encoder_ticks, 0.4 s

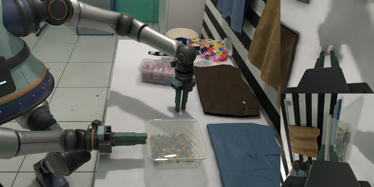R joints 58 -18 -127 63 -45 -57 -137, 423 271 65, 67 74 -1, -1 -1 -100, 11. L joints 8 67 -12 82 68 -84 -22, 367 534 12, 0 0 -100, -33 -94 0, 16. Torso joints 47. Camera 840 -161 656, -58 58 -57, 71 71 0
2710,1848,597,2763,1532,1397,487,11,2139,2811,1909,2983,2817,1094,1798,16,47

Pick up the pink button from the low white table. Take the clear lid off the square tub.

2710,1848,598,2763,1531,1397,489,6,2140,2811,1909,2983,2817,1094,1799,9,47
